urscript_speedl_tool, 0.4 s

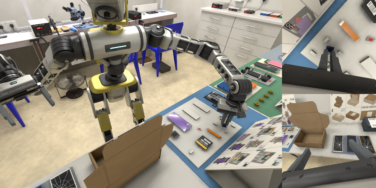R -350 358 364, 65 52 -55, -62 -5 -78, 110. L 407 572 507, 2 100 -2, -93 2 37, 8. Base. Camera 609, 0 62 79, 100 0 0

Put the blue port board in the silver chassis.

speedl(in_tool([0.000, 0.000, 0.000, 0.00, 0.00, 0.00]), a=5) # right
rq_move(0) # right
speedl(in_tool([-0.199, 0.034, -0.066, 0.58, 0.22, -0.88]), a=5) # left
rq_move(236) # left
set_base([0.000, 0.000, 0.000])
